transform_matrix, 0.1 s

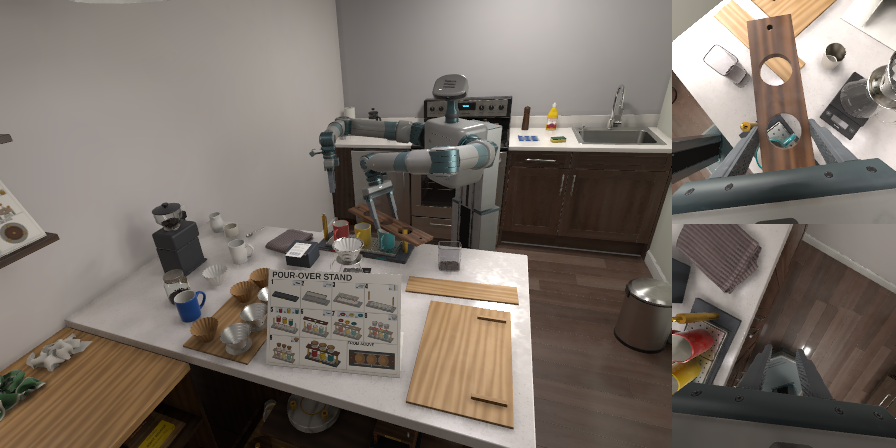R 602 -248 200, 0 0 -100, -46 -89 0, 44. L 552 232 190, -7 34 -94, 98 20 0, 87. Base. Camera 1239 1510 923, -30 -84 -45, -92 38 -10
right matrix: 0.886 -0.464 0.000 0.602 -0.464 -0.886 0.000 -0.248 0.000 0.000 -1.000 0.200; gripper: 0.044
left matrix: -0.183 0.981 -0.068 0.552 0.921 0.195 0.336 0.232 0.343 -0.001 -0.939 0.190; gripper: 0.087
base: 0.000 0.000 0.000

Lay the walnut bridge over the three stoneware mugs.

left matrix: -0.231 0.969 -0.086 0.556 0.910 0.246 0.332 0.220 0.343 -0.002 -0.939 0.191; gripper: 0.077
